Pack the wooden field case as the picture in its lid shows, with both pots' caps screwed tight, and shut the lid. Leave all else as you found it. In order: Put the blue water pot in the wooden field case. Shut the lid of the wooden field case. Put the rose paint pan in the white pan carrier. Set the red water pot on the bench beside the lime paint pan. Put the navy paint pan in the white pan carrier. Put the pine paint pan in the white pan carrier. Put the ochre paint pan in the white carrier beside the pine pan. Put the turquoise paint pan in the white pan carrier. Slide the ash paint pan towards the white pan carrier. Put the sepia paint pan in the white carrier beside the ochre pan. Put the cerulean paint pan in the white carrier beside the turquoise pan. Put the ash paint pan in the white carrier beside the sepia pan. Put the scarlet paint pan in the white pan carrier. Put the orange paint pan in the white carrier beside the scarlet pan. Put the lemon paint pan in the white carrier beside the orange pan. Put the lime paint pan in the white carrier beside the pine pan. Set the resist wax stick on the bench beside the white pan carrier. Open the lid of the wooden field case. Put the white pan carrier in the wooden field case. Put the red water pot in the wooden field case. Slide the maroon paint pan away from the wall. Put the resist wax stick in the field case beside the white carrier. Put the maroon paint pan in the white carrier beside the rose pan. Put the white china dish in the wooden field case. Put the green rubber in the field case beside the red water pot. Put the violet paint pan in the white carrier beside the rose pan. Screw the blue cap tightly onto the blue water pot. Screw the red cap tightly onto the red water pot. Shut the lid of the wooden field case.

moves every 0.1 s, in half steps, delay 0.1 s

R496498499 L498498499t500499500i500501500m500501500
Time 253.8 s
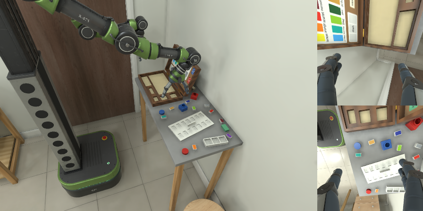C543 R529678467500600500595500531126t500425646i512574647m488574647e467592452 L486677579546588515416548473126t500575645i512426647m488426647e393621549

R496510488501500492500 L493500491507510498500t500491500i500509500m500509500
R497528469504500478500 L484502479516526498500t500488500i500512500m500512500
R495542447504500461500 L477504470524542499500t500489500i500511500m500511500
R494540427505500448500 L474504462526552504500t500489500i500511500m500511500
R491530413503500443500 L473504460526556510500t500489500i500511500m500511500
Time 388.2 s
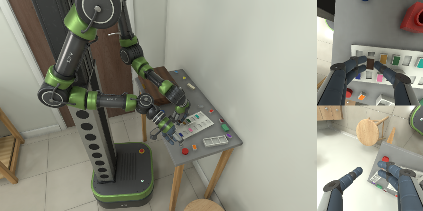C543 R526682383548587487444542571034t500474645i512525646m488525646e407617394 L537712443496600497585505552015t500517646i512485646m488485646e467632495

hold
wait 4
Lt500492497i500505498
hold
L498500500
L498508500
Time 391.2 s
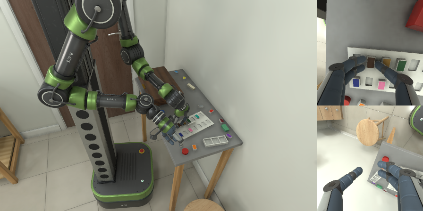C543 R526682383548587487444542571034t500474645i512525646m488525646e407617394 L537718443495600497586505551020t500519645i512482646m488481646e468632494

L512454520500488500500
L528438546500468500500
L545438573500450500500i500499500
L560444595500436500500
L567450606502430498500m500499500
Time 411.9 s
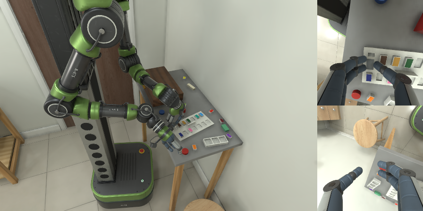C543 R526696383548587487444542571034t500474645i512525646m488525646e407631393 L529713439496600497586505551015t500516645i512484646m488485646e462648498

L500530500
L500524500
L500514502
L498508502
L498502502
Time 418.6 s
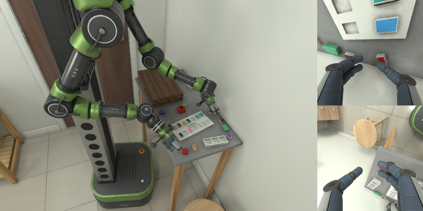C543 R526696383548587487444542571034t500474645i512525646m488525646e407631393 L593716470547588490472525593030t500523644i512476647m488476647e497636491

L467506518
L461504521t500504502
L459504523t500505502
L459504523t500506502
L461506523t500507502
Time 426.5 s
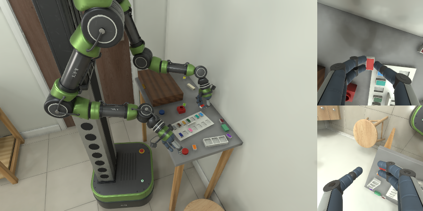C543 R526696383548587487444542571034t500474645i512525646m488525646e407631393 L576712477504600507544505410015t500516645i512484646m488485647e483644504

L484490439496578501500
L484492439496578501500
L482494441498578502500
L482496441498576500500
L482498441498576500500
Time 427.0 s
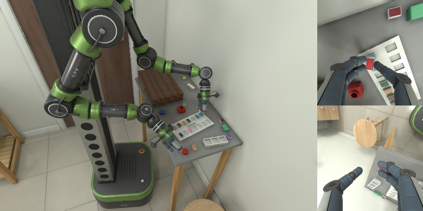C543 R527696383548587487444542571034t500474645i512525646m488525646e407631393 L573710464506600503487504401015t500516645i512484646m488485647e490641500

L482498439498576500500
L484496439498576498500
L482498439498576498500
L482498441500578498500
L485500448500570498500
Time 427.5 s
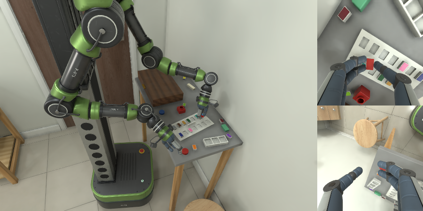C543 R527696383548587487444542571034t500474645i512525646m488525646e407631393 L570710451508600498436504423015t500516645i512484646m488485647e498636493

L488504456500556498500
L490508472500538498500
L494510485
L497508496
hold
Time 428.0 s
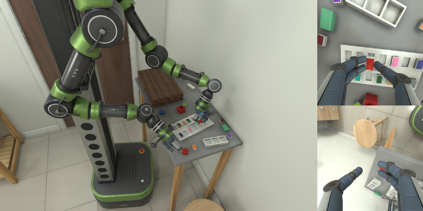C543 R527696383548587487444542571034t500474645i512525646m488525646e407631393 L568712443508600496415505448015t500516645i512484646m488485647e502632488

hold
hold
hold
L498498502
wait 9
L498510502m500508497
L497520504500502500500
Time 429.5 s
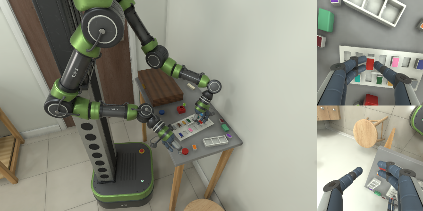C543 R527696383548587487444542571034t500474645i512525646m488525646e407631393 L568712443508600496415505448015t500516645i512484646m488485647e502632488

L497528504
L498528502
L498522502
L498514500
hold
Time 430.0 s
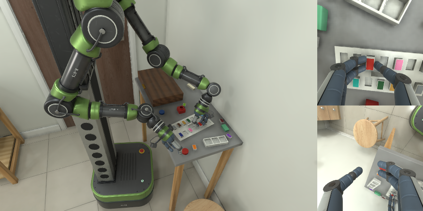C543 R527696383548587487444542571034t500474645i512525646m488525646e407631393 L568718443508600496414505449015t500516645i512484646m488485646e504630487

hold
L498500502
Lt500495498i500505498m500505498
Lt500498499i500502499m500502499
Lt500501500i500499500m500499500
Lt500502500i500498500m500498500
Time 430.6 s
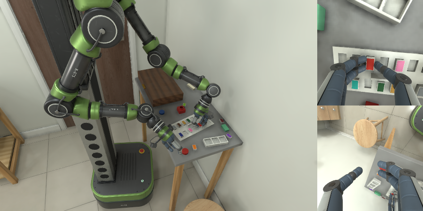C543 R527696383548587487444542571034t500474645i512525646m488525646e407631393 L568718443508600496414505449016t500517645i512483646m488484646e505630487

Lt500502500i500497500m500497500
Lm500498500
Li500499500m500498500
Lt500501500
hold
Lt500501500
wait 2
L498472502498500498500
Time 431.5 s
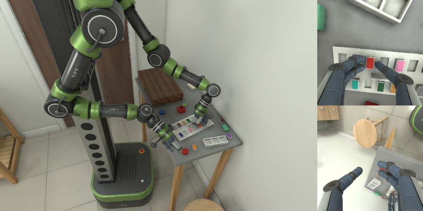C543 R527696383548587487444542571034t500474645i512525646m488525646e407631393 L568718443508600496414505449022t500520645i512481646m488481647e505630487

L498446502495502493500
L497442506490514481500
L494454511488528468500t500505500i500495500m500495500
L494474517491546464500
L495484520499560466500
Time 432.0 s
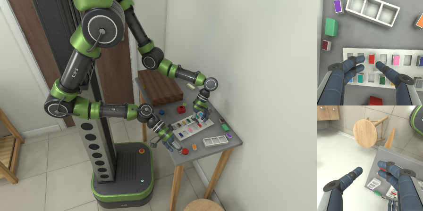C543 R526696383548587487444542571034t500474645i512525646m488525646e407631393 L568709444522597488410515460029t500524645i512478646m488478647e493638492

L497492520504566466500
L497496520510568467500
L495496522513566465500
L495494522515566464500
L495494522519566466500
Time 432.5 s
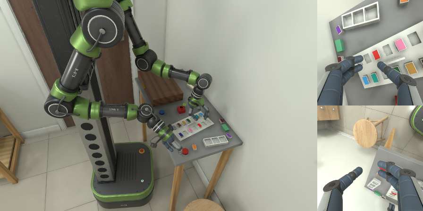C543 R527696383548587487444542571034t500474645i512525646m488525646e407631393 L568708449537590479409540508032t500525645i512476646m488476647e485642495

L497494522524566469500
L499494520528566473500
L497496520533566480500
L499494520536566487500
L499494520537566493500
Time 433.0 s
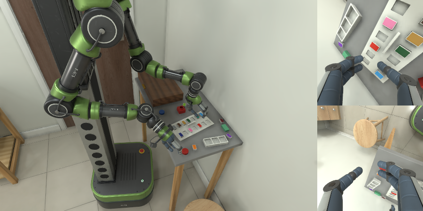C543 R526696383548587487444542571034t500474645i512525646m488525646e407631393 L568707453542588477433547557032t500525645i512476646m488476647e480644496

L500494518539566497500
L500494518538566503500
L502494518537568507500
L502494518535568511500
L501494520533568512500
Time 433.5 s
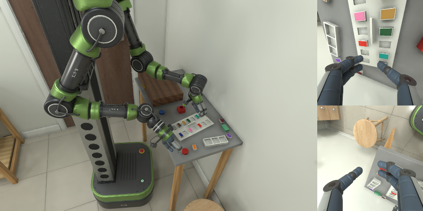C543 R526696383548587487444542571034t500474645i512525646m488525646e407631393 L568706457530594483471526592032t500525645i512476646m488476647e482643493

L502494518530568516500
L502494518528568518500
L502494518526568520500
L499494520521570521500
L501494520519570521500
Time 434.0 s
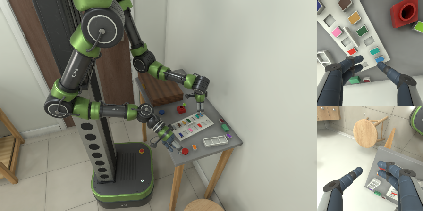C543 R527696383548587487444542571034t500474645i512525646m488525646e407631393 L568705461510599492519506598032t500525645i512476646m488476647e485642491

L501494520516572518500
L501494520510574515500
L499494520505574511500
L497494520501576506500
L497494522500576502500
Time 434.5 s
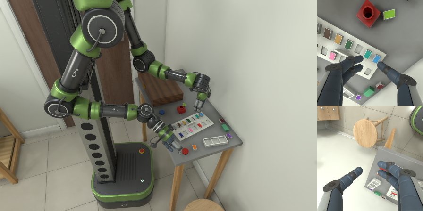C543 R527696383548587487444542571034t500474645i512525646m488525646e407631393 L568704465496600498567504574032t500525645i512476646m488476647e483643494

L499494522498576500500
L499494520498566500500
L498496516498552500500
L499496510498532500500
hold
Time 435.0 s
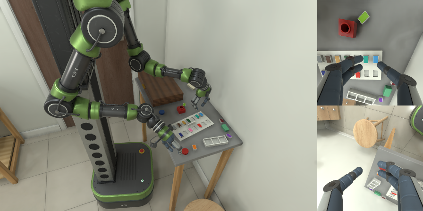C543 R526696383548587487444542571034t500474645i512525646m488525646e407631393 L568703468495600499592505538032t500525645i512476646m488476647e477645499

hold
hold
hold
B499496495
B494485482
B488471464
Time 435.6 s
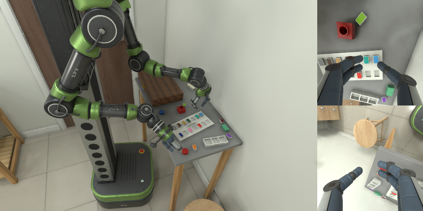C543 R526696381548587486445542572034t500474645i512525646m488525646e405631392 L569703467495600498593506535032t500525645i512476646m488476647e477645496

B482459449
B479452440
B479451439
B482456445
B487467459
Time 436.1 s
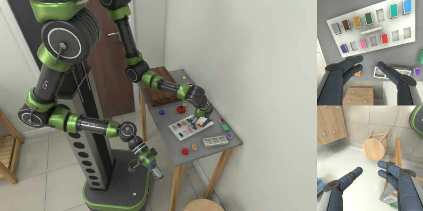C543 R500696341545587478460541582034t500474645i512525646m488525646e384631376 L559703416495600500599505516032t500525645i512476646m488476647e475645463

B493483478
hold
hold
hold
hold
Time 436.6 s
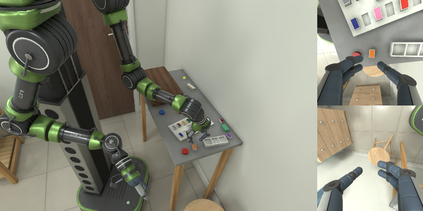C543 R492696333543587475464542583034t500474645i512525646m488525646e380631373 L555703405495600499599506511032t500525645i512476646m488476647e474645458

hold
hold
hold
hold
hold
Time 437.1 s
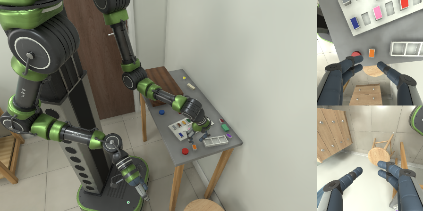C543 R492696332543587475464542584034t500474645i512525646m488525646e380631373 L555703403495600500599505511032t500525645i512476646m488476647e474645457

L501516508
L499532510500498500500
L499540510
L499536506
L499524504
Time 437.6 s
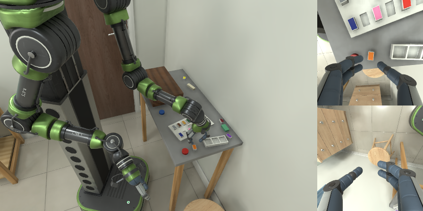C543 R492696332543587475464542584034t500474645i512525646m488525646e380631373 L555708405494600500599506512032t500525645i512476646m488476647e474645458

L498514502
hold
hold
hold
hold
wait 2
